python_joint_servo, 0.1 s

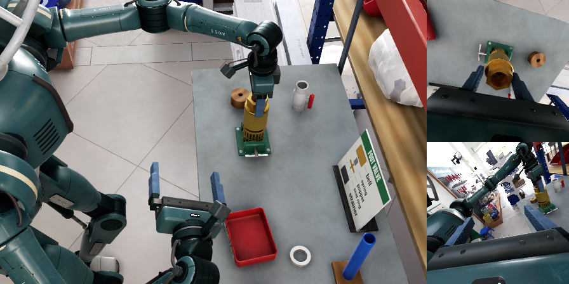R joints 35 38 2 102 -53 89 -23, 416 -196 315, -5 100 -7, 92 2 -38, 110. L joints 91 13 -78 52 -97 100 -142, 601 116 166, 0 1 -100, 0 100 1, 61. Torso joints 402. Camera 432 -702 1071, 4 61 -79, 100 -6 1
right.servo_j([0.604, 0.671, 0.031, 1.777, -0.918, 1.554, -0.395])
right.gripper.move(0.110)
left.servo_j([1.584, 0.234, -1.368, 0.909, -1.693, 1.746, -2.473])
left.gripper.move(0.061)
torso.move(0.402)

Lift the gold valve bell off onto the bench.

left.servo_j([1.584, 0.234, -1.368, 0.910, -1.692, 1.746, -2.471])
left.gripper.move(0.035)
